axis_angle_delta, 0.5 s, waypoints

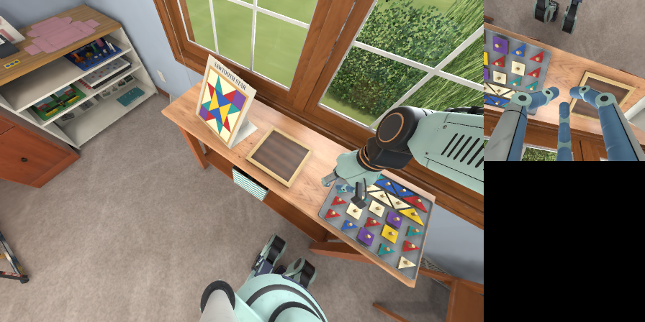R 327 119 223, 0 0 -100, 20 98 0, 21, tips 0 -18 147, 16 9 147, -16 9 147. Base. Camera 32 248 689, 35 27 -90, 60 -80 0

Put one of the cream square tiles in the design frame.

position: 6.4 -11.8 -6.8; rotation: 0.00 0.00 -1.00 35.2; gripper: 2.1; index: 0.0 0.0 0.0; middle: 0.0 0.0 0.0
base: 0.0 0.0 0.0
